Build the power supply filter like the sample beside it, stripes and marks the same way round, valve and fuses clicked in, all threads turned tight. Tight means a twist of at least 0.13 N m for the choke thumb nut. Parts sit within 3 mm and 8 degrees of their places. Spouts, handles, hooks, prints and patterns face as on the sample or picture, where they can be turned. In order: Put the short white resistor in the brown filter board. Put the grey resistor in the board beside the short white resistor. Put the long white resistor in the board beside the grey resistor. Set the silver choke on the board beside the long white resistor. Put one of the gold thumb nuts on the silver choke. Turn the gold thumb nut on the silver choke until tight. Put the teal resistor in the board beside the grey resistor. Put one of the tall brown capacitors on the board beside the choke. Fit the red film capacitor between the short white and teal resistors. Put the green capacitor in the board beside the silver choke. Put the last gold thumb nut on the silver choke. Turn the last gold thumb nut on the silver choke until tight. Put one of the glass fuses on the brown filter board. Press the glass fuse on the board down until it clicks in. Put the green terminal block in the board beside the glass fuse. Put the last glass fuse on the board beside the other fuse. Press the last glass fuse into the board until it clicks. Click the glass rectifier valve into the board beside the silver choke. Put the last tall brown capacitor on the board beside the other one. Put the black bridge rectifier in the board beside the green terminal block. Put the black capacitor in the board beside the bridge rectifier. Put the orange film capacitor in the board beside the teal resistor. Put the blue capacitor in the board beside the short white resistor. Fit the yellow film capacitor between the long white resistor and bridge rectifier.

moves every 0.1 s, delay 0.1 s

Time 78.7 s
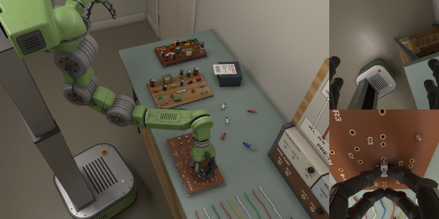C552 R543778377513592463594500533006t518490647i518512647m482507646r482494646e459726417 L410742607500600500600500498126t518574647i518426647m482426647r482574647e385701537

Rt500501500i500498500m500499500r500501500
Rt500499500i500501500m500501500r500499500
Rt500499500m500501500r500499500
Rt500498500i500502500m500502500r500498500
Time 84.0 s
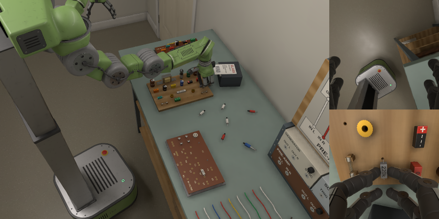C552 R554782509511599504465500594008t518488647i518512647m482509647r482490647e485706462 L410742607500600500600500498126t518574647i518426647m482426647r482574647e385701536

Rt500502499i500497498m500499499r500501499
Rt500506498i500491497m500495497r500505497
Rt500509497i500488495m500491495r500509495
Ri500489496
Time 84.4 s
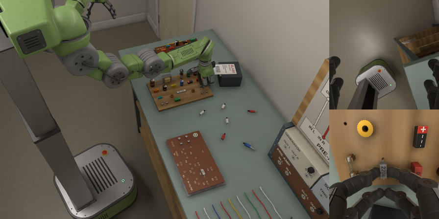C552 R554782509511599504465500594007t518488647i518511646m482506646r482493646e485706462 L410742607500600500600500498126t518574647i518426647m482426647r482574647e385701536

hold
hold
R499489499
R498478496500501500500e498500497
R496472481500507500500e491509487
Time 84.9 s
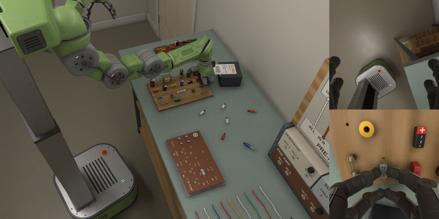C552 R554780509511599504465500594005t518489647i518511647m482506645r482494645e485706462 L410742607500600500600500498126t518574647i518426647m482426647r482574647e385701536

R491475462500514500500
R487483445500520500500
R485491435500524501500
R485497431500526501500
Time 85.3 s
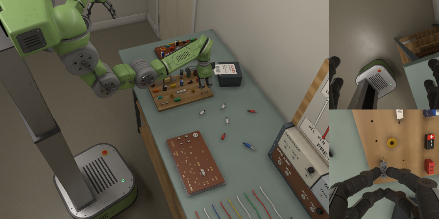C552 R551771493513599502485500599005t518489647i518511647m482506645r482494645e478712453 L410742607500600500600500498126t518574647i518426647m482426647r482574647e385700536

R486499431500527501500
R485501433499527500500
R485501433499526500500
R485500432499526501500
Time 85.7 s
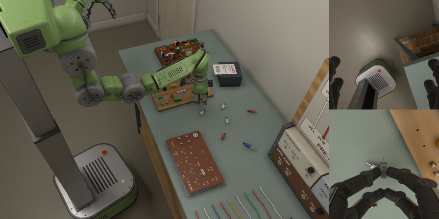C552 R545771466512599498522499598005t518489647i518511647m482506645r482494645e467718439 L410742607500600500600500498126t518574647i518426647m482426647r482574647e385700537

R485499432500526501500
R485500432500527500500
R485500432499527500500
R485500433499526501500
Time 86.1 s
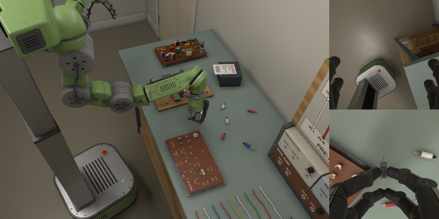C552 R539771438511599494556499583005t518489647i518511647m482506645r482494645e458720429 L410742607500600500600500498126t518574647i518426647m482426647r482574647e385701537

R485500433499526501500
R485500433499526500500
R485501434499525500500
R487503440499523500500
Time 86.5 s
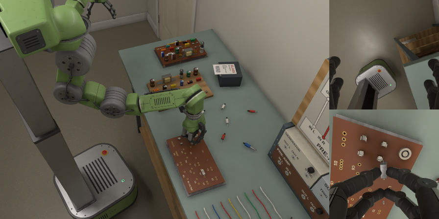C552 R533771411507599491582499558005t518489647i518511647m482506645r482494645e453720422 L410742607500600500600500498126t518574647i518426647m482426647r482574647e385701537

R488506449499520500500
R492508465499514500500
R495510478499509500500
R497509488499505500500
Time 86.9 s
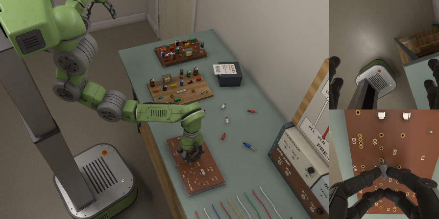C552 R529774393504599489593500536005t518489647i518511647m482506645r482494645e452721418 L410742607500600500600500498126t518574647i518426647m482426647r482574647e385701537

R498505493
R499502497500501500500
R499500499
hold
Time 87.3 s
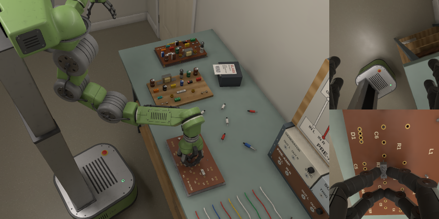C552 R528776391504599489595500533005t518489647i518511647m482506645r482494645e452721417 L410742607500600500600500498126t518574647i518426647m482426647r482574647e385701537

hold
R500503500
R501508500
R500510500
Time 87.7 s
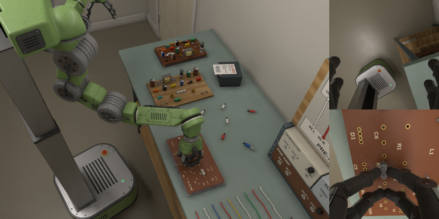C552 R528777391504599489595500533005t518489647i518511647m482506645r482494645e452722417 L410742607500600500600500498126t518574647i518426647m482426647r482574647e385701537

R500508500
R499505499
hold
hold
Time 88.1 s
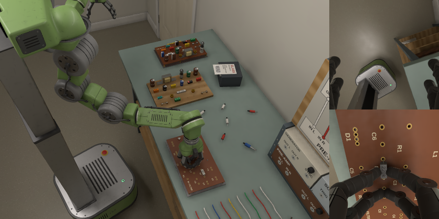C552 R529780391504599489594500533005t518489647i518511647m482506645r482494645e452723417 L410742607500600500600500498126t518574647i518426647m482426647r482574647e385701537

R499500500
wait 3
R499501500
hold
hold
Rt500504498i500495498m500496498r500504498
Rt500499500i500499500m500499500r500501500
Ri500501500m500501500r500499500
Rt500499500i500502500m500502500r500498500
Rt500498500i500503500m500502500r500498500
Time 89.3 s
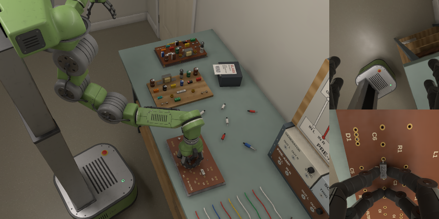C552 R529780391504599489594500533008t518488647i518512646m482507646r482492646e452723417 L410742607500600500600500498126t518574647i518426647m482426647r482574647e385701537

Rt500497500i500503500m500503500r500497500
Rt500495500i500504500m500503500r500497500
Ri500505501
Rt500496501
Ri500504501
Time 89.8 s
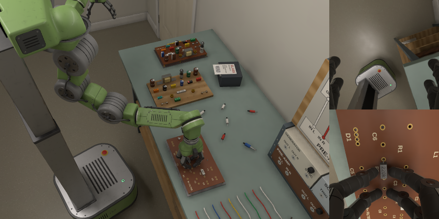C552 R529780391504599489594500533015t518484646i518515646m482511646r482489646e452723417 L410742607500600500600500498126t518574647i518426647m482426647r482574647e385701537

R500494502500499500500
R501483506500497500500
R503478516501493500500m500505500r500496500
R505483531502487501500t500501500i500499500r500495501
R507490542502483501500i500499500m500505501
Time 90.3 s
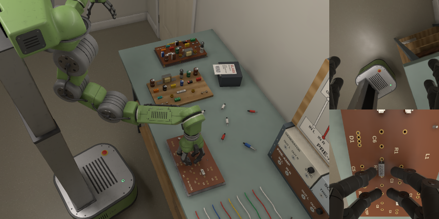C552 R529775394504599489593500537020t518482647i518518647m482512646r482488646e452721418 L410742607500600500600500498126t518574647i518426647m482426647r482574647e385701537

R507496546503481501500e504500508
R506500545503481502500e505502508
R506501545503481502500r500499500e507501509
R506500545502481501500e507499509
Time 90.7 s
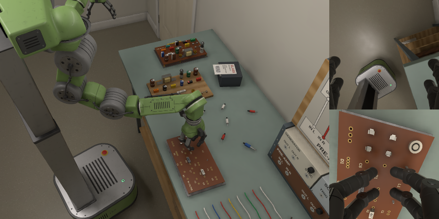C552 R532773412505600493580500559018t518483647i518517647m482516647r482484647e453721421 L410742607500600500600500498126t518574647i518426647m482426647r482574647e385701537

R504501545502481501500e506499510
R502501545502481501500e506500510
R502501545502481501500
R501501544501481500500
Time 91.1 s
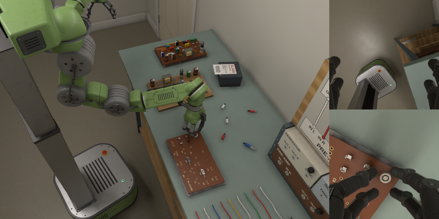C552 R534773431504600496562500579018t518483647i518517647m482516647r482483647e455720426 L410742607500600500600500498126t518574647i518426647m482426647r482574647e385701537

R500500544501481500500
R498501544501481500500
R498500544501481500500
R496501543500481499500
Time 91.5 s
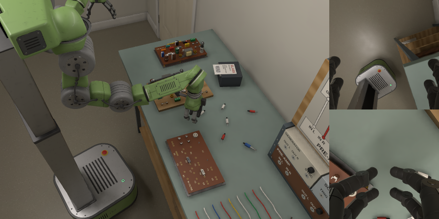C552 R534774450504600498538500592018t518483647i518517647m482516647r482483647e458720430 L410742607500600500600500498126t518574647i518426647m482426647r482574647e385701537

R496500543500481499500
R494501543500481499500
R494500543501481498500
R492501542501481498500
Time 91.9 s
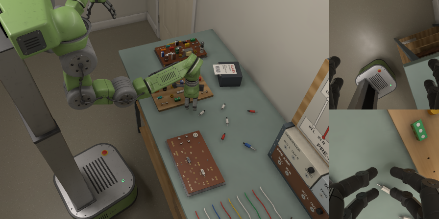C552 R533774468505600499512501599018t518483647i518517647m482516647r482483647e460720436 L410742607500600500600500498126t518574647i518426647m482426647r482574647e385701537

R491500542501481498500
R490500542501481497500
R490501541501481497500
R491503535501483497500
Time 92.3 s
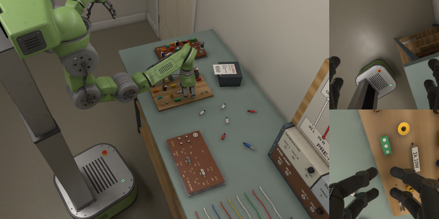C552 R530775485509600501485500599018t518483647i518517647m482516647r482483647e460720443 L410742607500600500600500498126t518574647i518426647m482426647r482574647e385701537

R493505526501488498500
R495505515501492499500
R498503509
R498502504501498500500
